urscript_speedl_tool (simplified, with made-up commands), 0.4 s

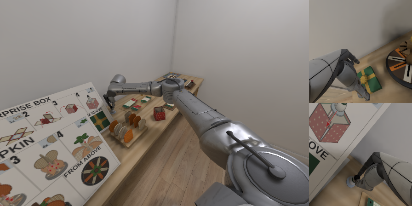R -321 453 626, 0 100 0, -88 0 47, 5, tips 16 34 134, 17 62 136, 7 47 80, -11 43 72. L -729 453 19, 0 100 0, 90 0 -43, 68, tips 9 6 134, 16 -108 135, 6 -47 80, -11 -44 71. Base. Camera 513, 0 56 83, 100 0 0

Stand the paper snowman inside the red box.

right: speedl(in_tool([-0.004, -0.008, -0.071, 0.00, 0.00, 0.02]), a=5)
right: rq_move(254)
right: set_thumb([0.000, 0.010, -0.005])
right: set_index([0.003, -0.018, -0.006])
right: set_middle([0.002, 0.000, -0.009])
right: set_ring([0.000, 0.000, -0.011])
left: speedl(in_tool([0.000, -0.001, 0.000, 0.00, 0.00, 0.00]), a=5)
left: rq_move(88)
left: set_thumb([0.000, 0.000, 0.000])
left: set_index([0.000, 0.000, 0.000])
left: set_middle([0.000, 0.000, 0.000])
left: set_ring([0.000, 0.000, 0.000])
set_base([0.000, 0.000, 0.000])
